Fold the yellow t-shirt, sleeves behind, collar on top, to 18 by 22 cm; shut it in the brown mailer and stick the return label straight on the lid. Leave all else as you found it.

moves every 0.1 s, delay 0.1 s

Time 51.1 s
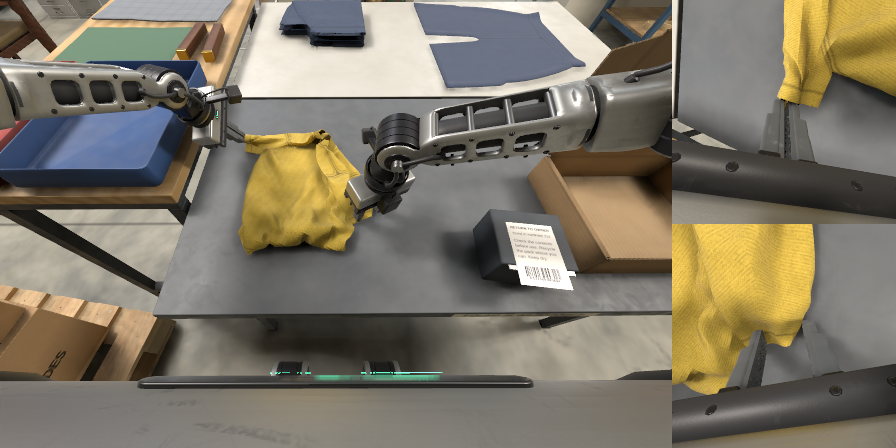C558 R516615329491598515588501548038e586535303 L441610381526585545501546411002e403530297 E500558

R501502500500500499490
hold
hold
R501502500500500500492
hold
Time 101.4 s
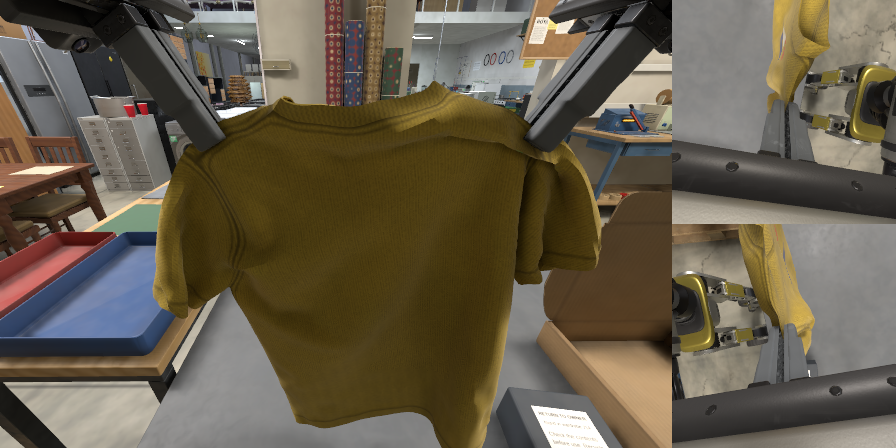C528 R536510301453588500500499600003e610499263 L477510301547588500501500400002e397490264 E500528

hold
hold
hold
hold
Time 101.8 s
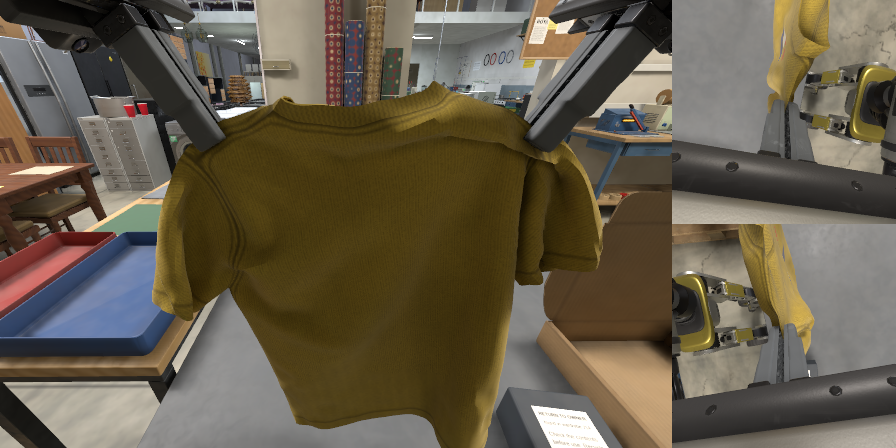C528 R536510301453588500500499600003e610499263 L477510301547588500501500400002e397490264 E500528

hold
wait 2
E500504
E500524
E500554
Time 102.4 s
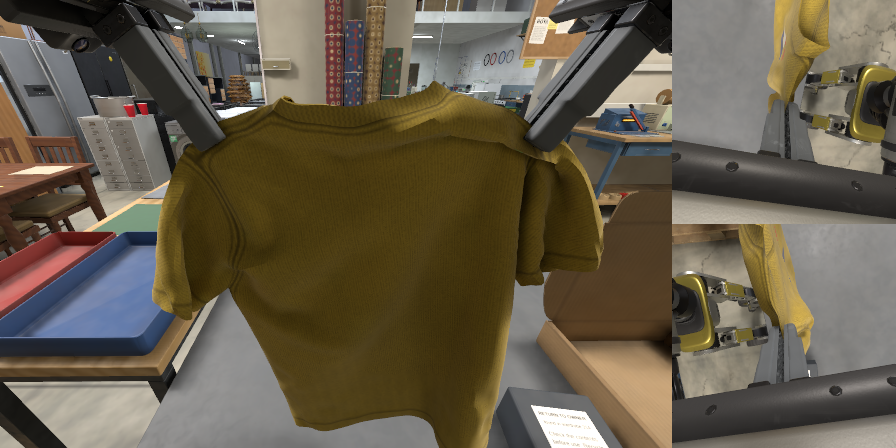C528 R536510301453588500500499600003e610499263 L477509301547588500500500400002e397490264 E500528

E500584
E500599
E500593
E500567
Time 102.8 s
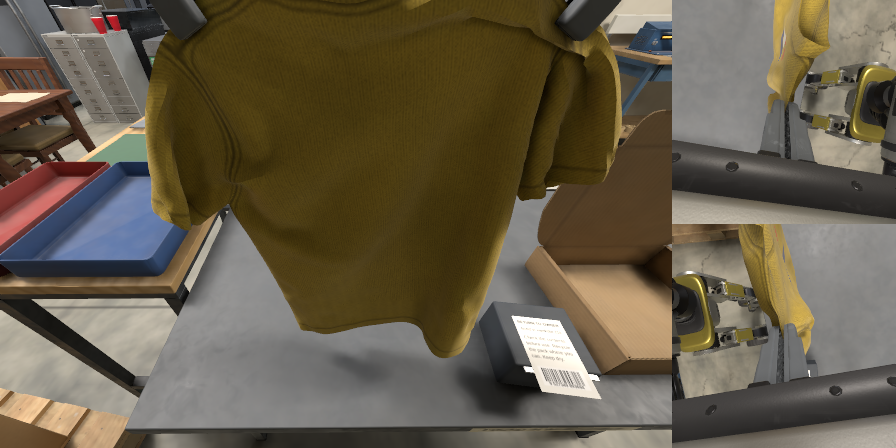C544 R536503303453588500500499600003e610492265 L477503303547588500500500400002e397484266 E500545

hold
hold
hold
hold
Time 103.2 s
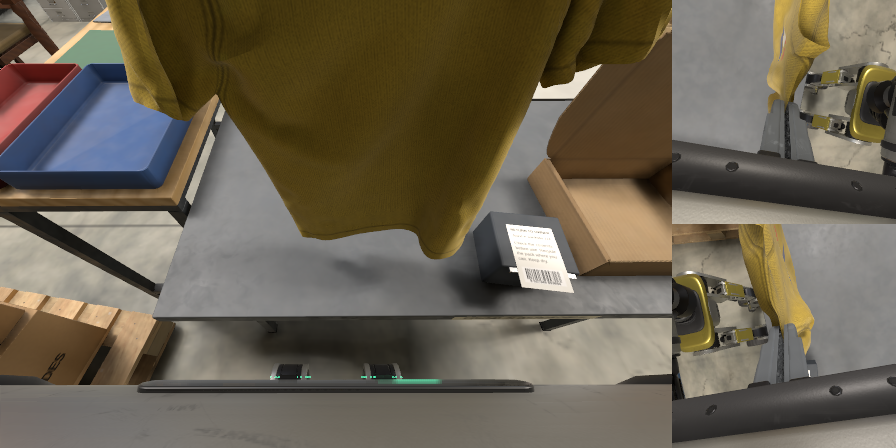C558 R536499307453588500500499600003e610488269 L477499307547588500500500400002e397480270 E500558

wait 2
R500503496 L500501497
R499506493 L499502494
R499506492 L499503492
R499506492 L498503492e496499494
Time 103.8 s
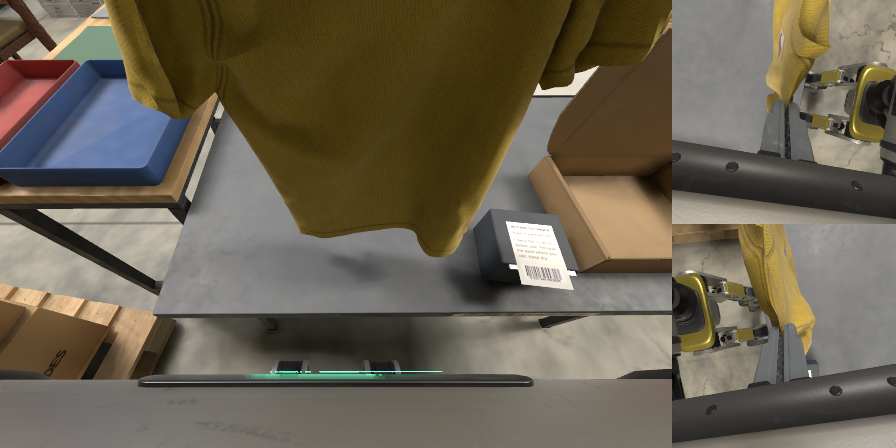C558 R536500305453588500500499600003e611489268 L477499305547588500500500400002e396480269 E500558

R500507493 L498503492
R500508492 L499503492
R499509491 L499504491
R499510489 L499504489
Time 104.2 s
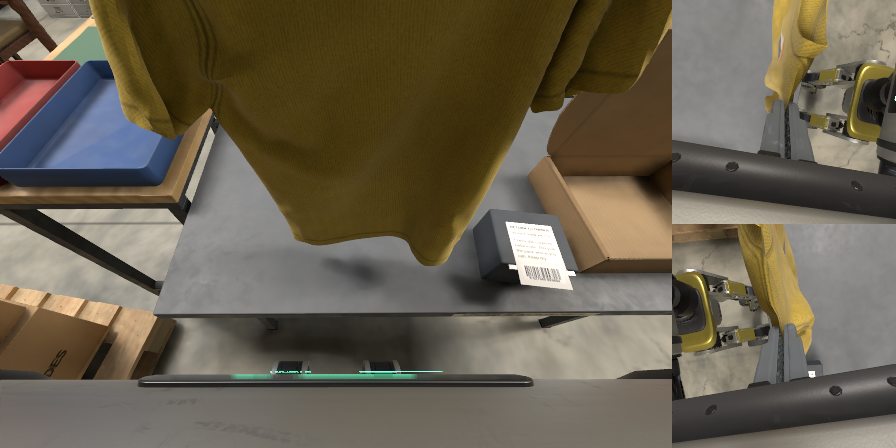C558 R536503302453588500500499600003e613491266 L477501302547588500500500400002e394480267 E500558

R499511488 L499504488
R499512488 L499504488
R499512489 L498504489
R499511489 L498504489
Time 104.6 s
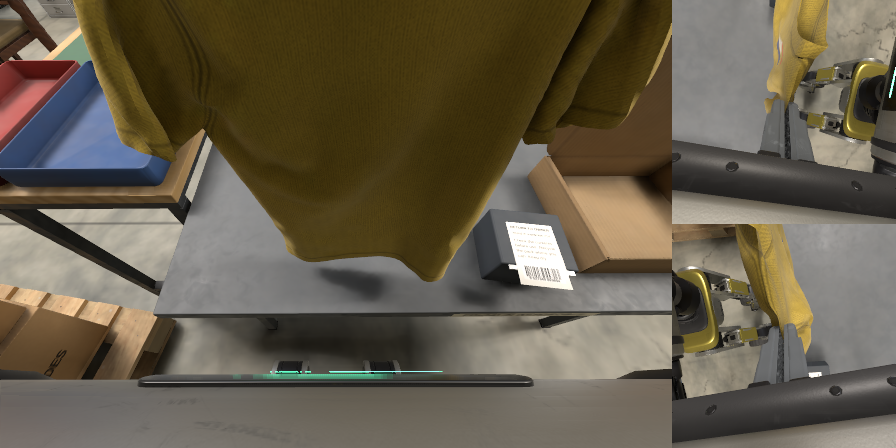C558 R535508297453588501500499600003e616493264 L476503297547588500500500400002e392481265 E500558

R499508492 L499503491
R500504495 L500502495
R500503496 L500502496
R500503496 L500502496
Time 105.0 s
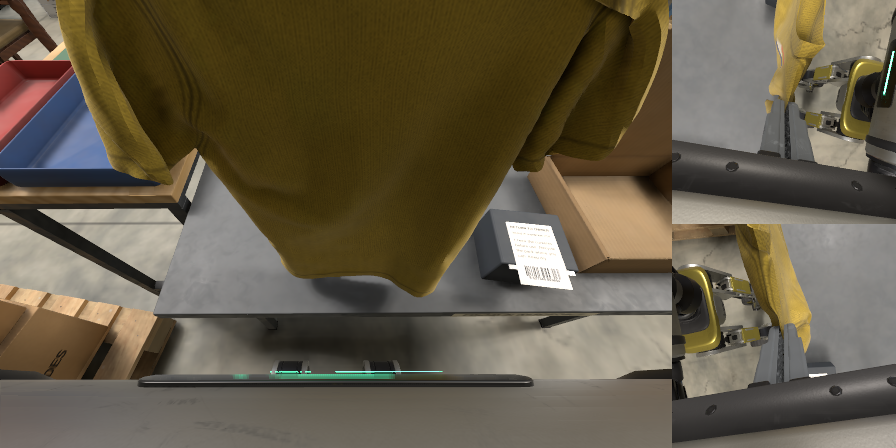C558 R535512294453588500500499600003e618495263 L476504294547588500500500400002e390483263 E500558

R500503496 L499502496
R500503496 L499502497
L500501498
L500500499
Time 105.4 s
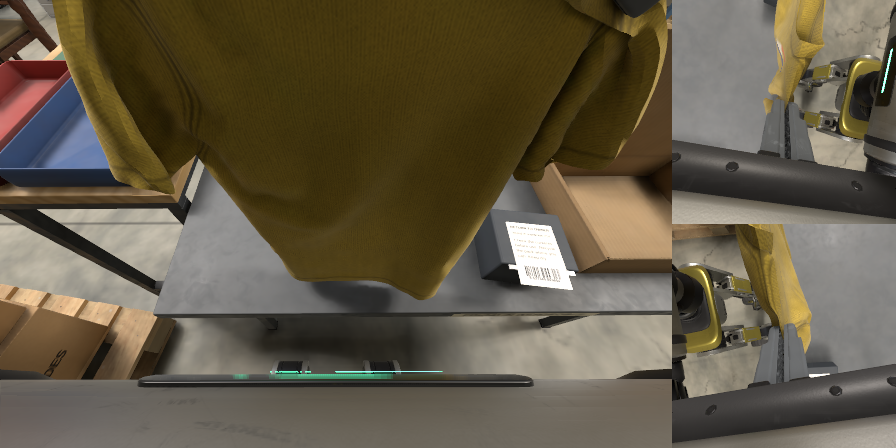C558 R535513292453588500500499600003e618496262 L476505292547588500500500400002e389483263 E500558

R500500500
hold
hold
hold
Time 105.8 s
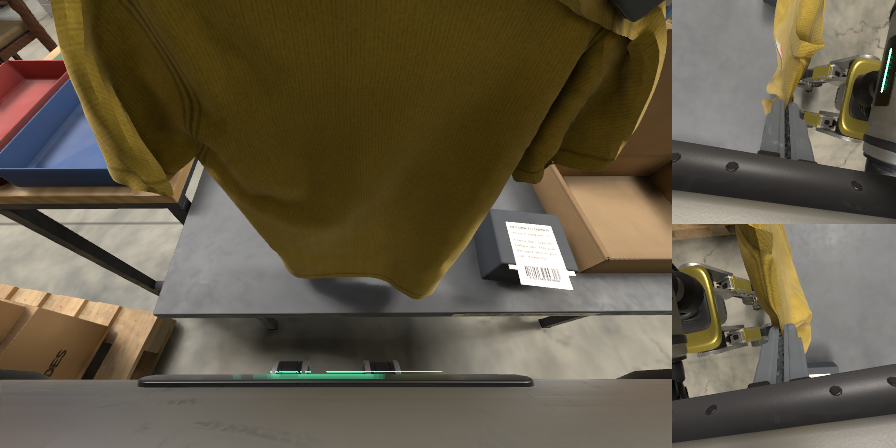C558 R535513292453588500500499600003e618496262 L476505292547588500500500400002e389483262 E500558

hold
hold
hold
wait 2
R500506499 L500506499
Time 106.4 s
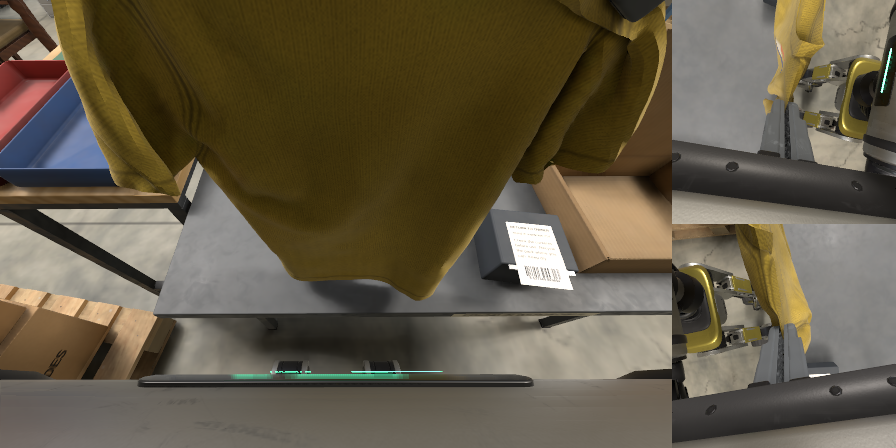C558 R535513292453588500500499600003e618496262 L476505292547588500500500400002e389483262 E500558

R500511498 L500511497
R501513497 L500513497e496503497
R501513497 L500513498e497503497
R501515502 L500514502e498504500
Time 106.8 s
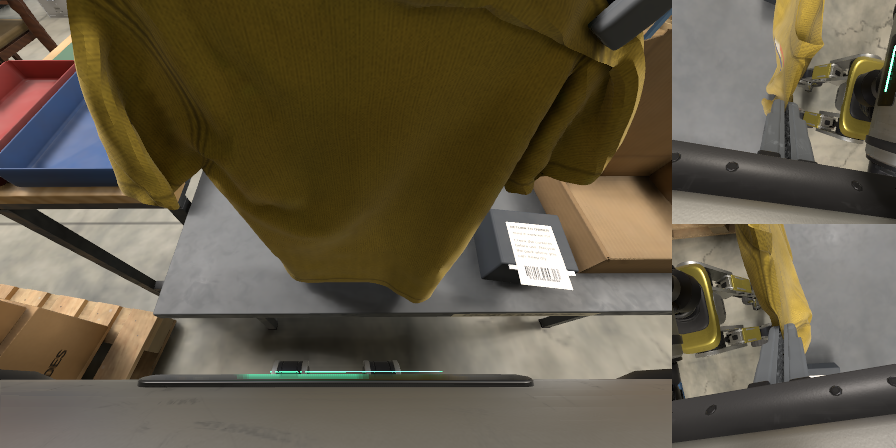C558 R535517291453588500500499600003e620498261 L476509291547588500500500400002e388484262 E500558

R500516507 L500515507
R500516509 L500516509501500501500
R500516510501500499500e501501500 L500516510
R500517515503500499500 L499518515502500501500
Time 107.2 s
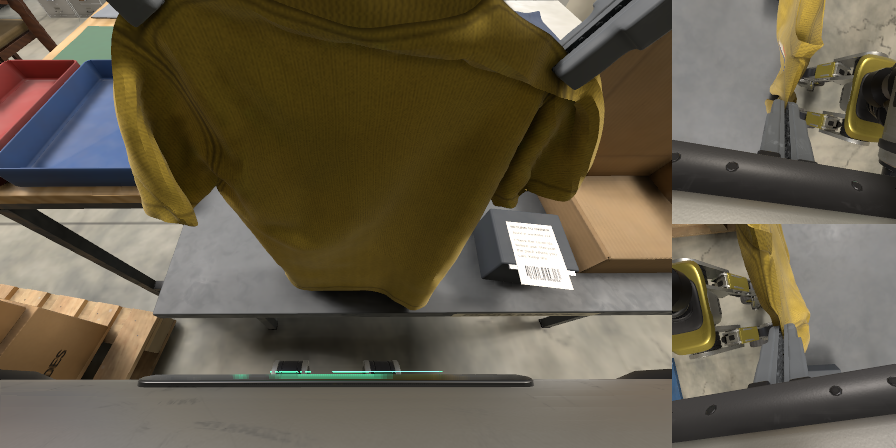C558 R535523293453588500500500600003e620501261 L476515293547588501500501400002e387486263 E500558

R500519521503500499500 L499521522503499501500
R500521525503500498500 L500523526503499501500
R500520525503501498500 L500522527503500501500
R500520524503501499500 L500522526504500502500
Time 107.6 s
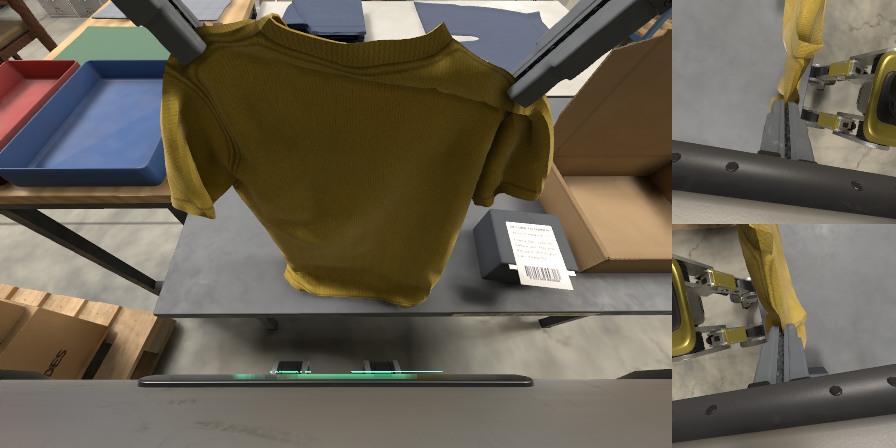C558 R535532301455589503499496600003e620502264 L476524301545589504501504400002e388488267 E500558

R500520524503500499500 L500522526504499502500e505501509
R500520525503500498500 L500522526504499502500e506500509
R500520525503501498500 L500522526504499501500
R500520524503501498500 L500523526504499501500
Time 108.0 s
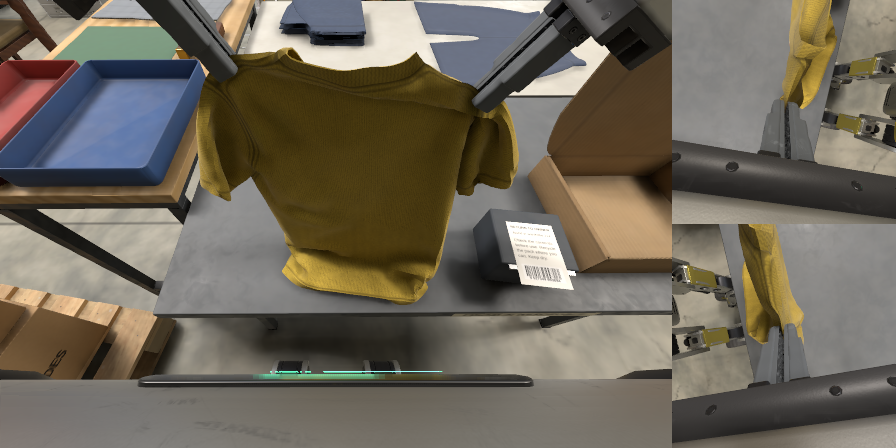C558 R535540312457590507500492600003e618503269 L476533313543590509501509400002e390489271 E500558

R500520524503500499500 L500522526504500502500
R500520524503500499500 L500522526504500502500
R500520525504501498500e494500510 L500522526504499501500
R500520525504501498500 L499522526504499501500
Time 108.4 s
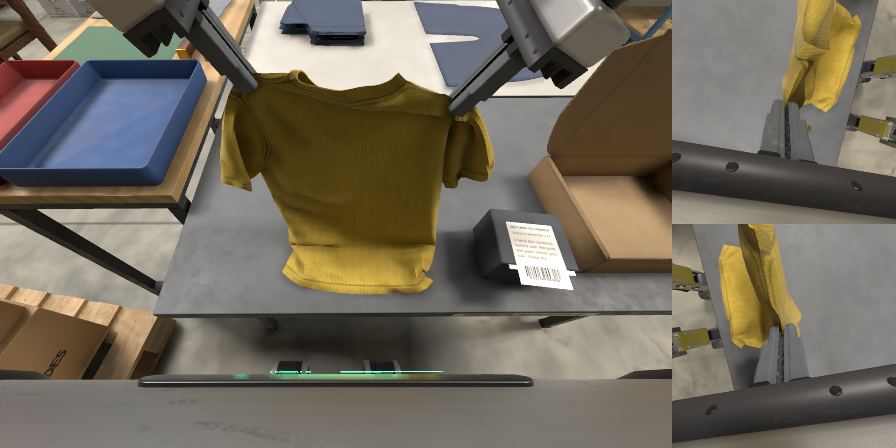C558 R535549322459590511500488599003e616505274 L476543324541590514501515401002e393492277 E500558

R500520524503501499500 L499522526503500502500
R500521524503500499500 L500522526503500502500
R500520524503500498500 L500522526504499501500e510504512
R499520523504501498500 L500522525504499501500
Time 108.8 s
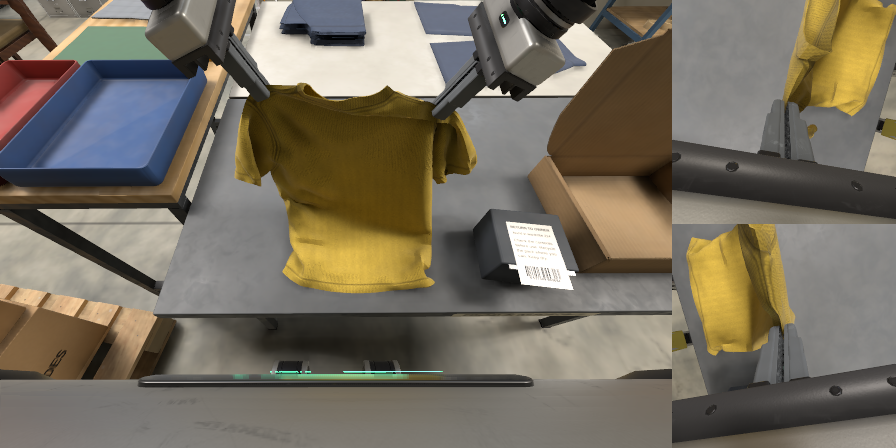C558 R535558333461591516500483599003e612506279 L476553335538591518501519402002e396495283 E500558

R500520522504501498500 L500522524504499502500
R501521522504500499500 L500523523504499502500
R500521522503500499500 L500523523505499502500
R500521521503501498500 L500523523505500501500
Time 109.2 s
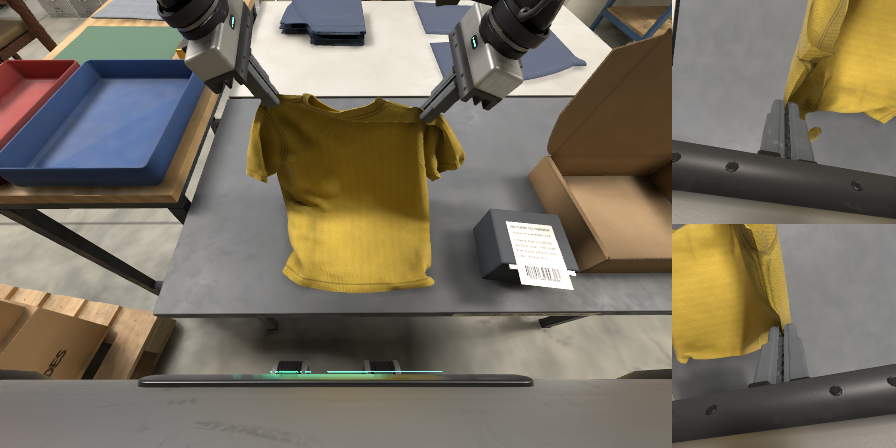C558 R535567343463591521500478598003e609509284 L476563346536590523502524403002e401498289 E500558

R500520521504501498500 L500523523504500501500
R500520521504501498500e490505511 L499523523504499502500
R500521521504500498500e489504511 L500523523504499502500
R500521521504500498500 L500522523504499502500
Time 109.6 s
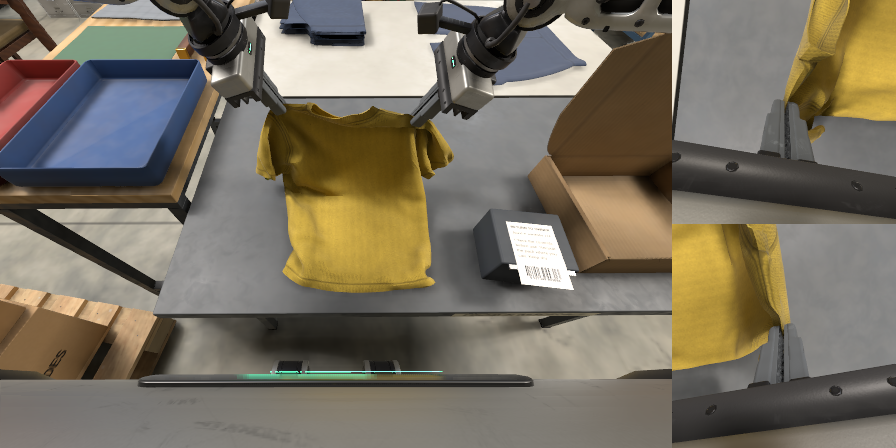C558 R534576352466591525501474596003e605512290 L476573356534590529501530405002e405502294 E500558

R500520521503501499500 L500523523504500502500
R500521521503501499500 L500523523504500501500
R500521522504500498500 L499523523504499501500
R500520522504500498500 L500522523505499502500
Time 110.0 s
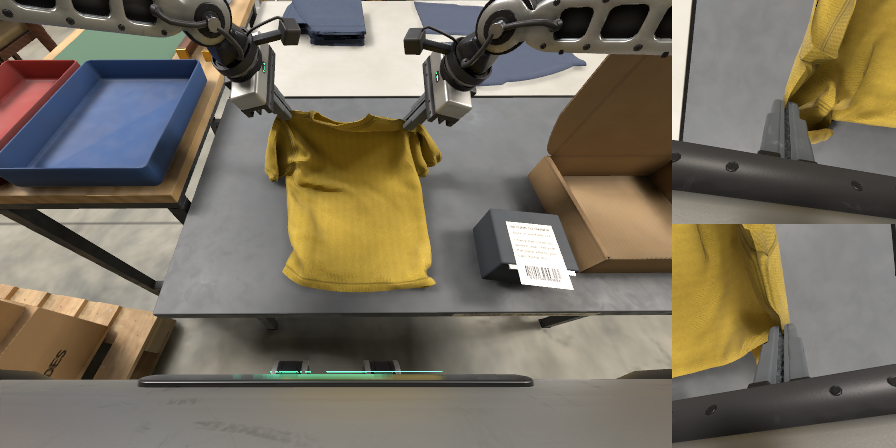C558 R534585361468590529501469595003e600516295 L476583366531589534501535406002e410509300 E500558

R500520521504501498500 L500522523505500502500
R500521520503501498500 L500523522504500502500
R500521520503500499500 L500523522503499501500
R500520520504500499500 L500523522504499501500
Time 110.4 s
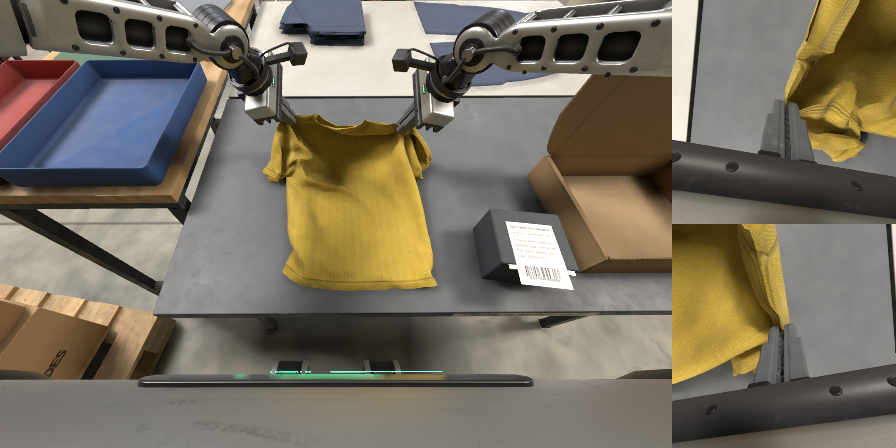C558 R534594370471590534500465594003e594521299 L475593375529587539500541409002e416516304 E500558

R500521520504501499500 L500523521504499502500
R500521520503501498500 L500523521504500502500
R500520519503500498500 L500522521503500501500
R500516515 L499517516502500501500
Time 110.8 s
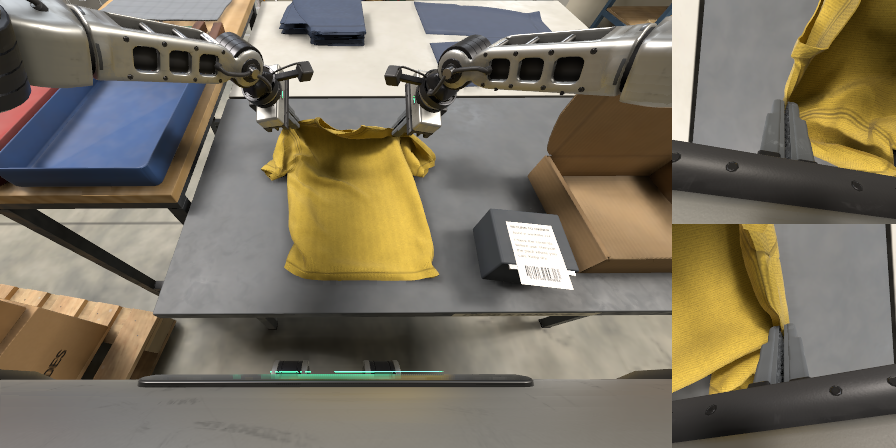C558 R534603379473589538500461592003e587528303 L476603385527586543500545411002e424526307 E500558

R500512511 L500512511
R500509509 L500510509
R500510508 L500511509
R500511508 L500511510
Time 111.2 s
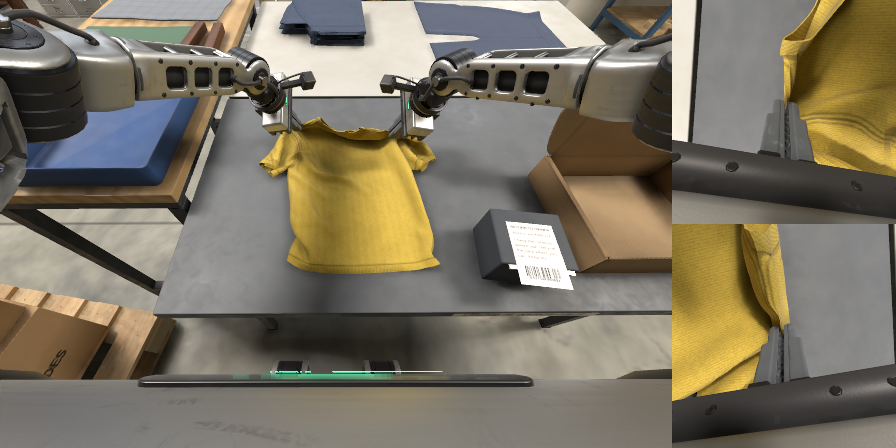C558 R534609384474588539499459591003e582534305 L475609390526586545500546411002e429533308 E500558

R500509508 L500510508501499500500
R500506505 L500506505
L499502502501500500500
L500500500
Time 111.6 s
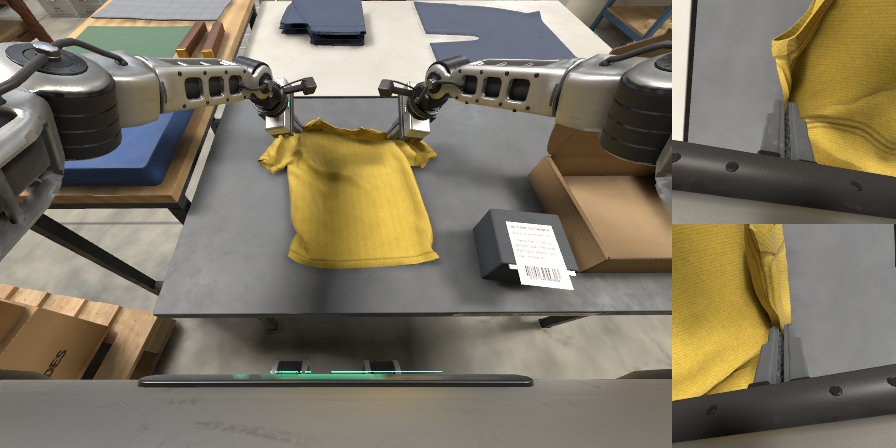C558 R534613387474588539499459591003e578538305 L475613393526585545501547412002e434538308 E500558

hold
hold
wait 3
R500500500500500500510 L500500500500500500510
R500500500500500500507 L500500500500500500508
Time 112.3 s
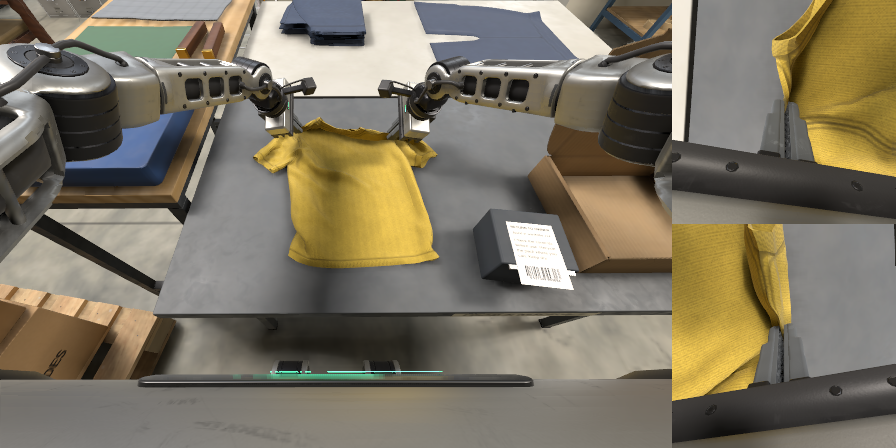C558 R534613387474588539499459591003e578538305 L475613393526585545500547412004e434538308 E500558

L500500500500500500497
R500500500500500500497
hold
hold
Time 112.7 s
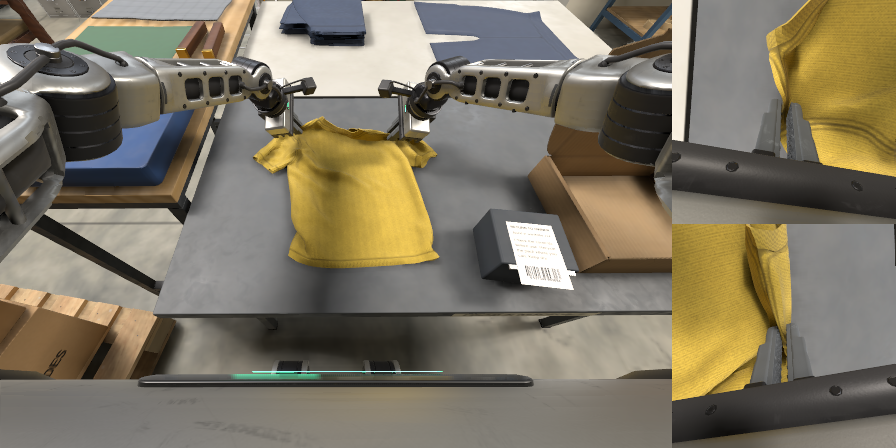C558 R534613387474588539499459591007e578538305 L475613393526585545500547412008e434538308 E500558

R500500500500500500512 L500500500500500500512
hold
hold
hold
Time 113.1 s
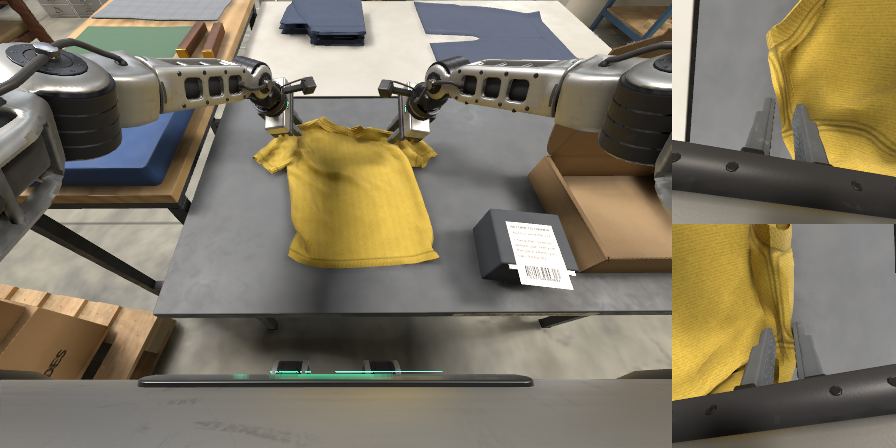C558 R534613387474588539499459591019e578538305 L475613394526585546500547412020e434538308 E500558

R500500503500500500503 L500501502500500500503
R500498508 L499499507
R501496511 L499497511
R502495513 L500496512
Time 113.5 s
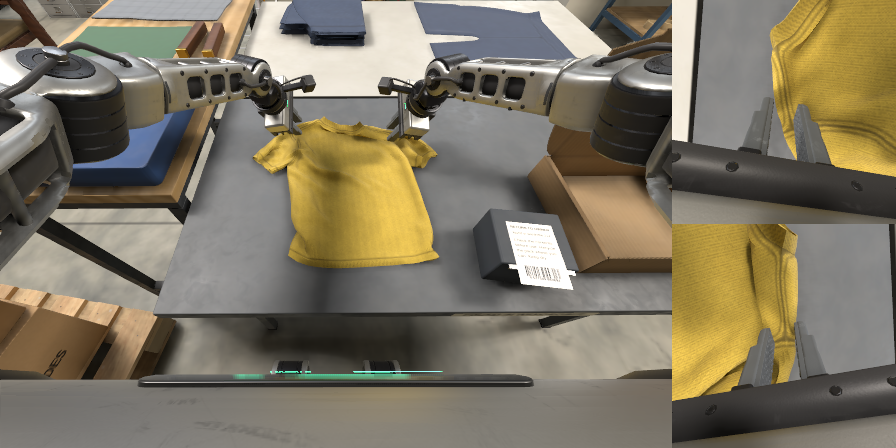C558 R534612389474588539499459591022e576538306 L475612395526585546500547412023e435539308 E500558

R502492510 L499491509
R503485505 L496485504
R504478502501500500503 L494478501500500500503
R505476500 L494476498
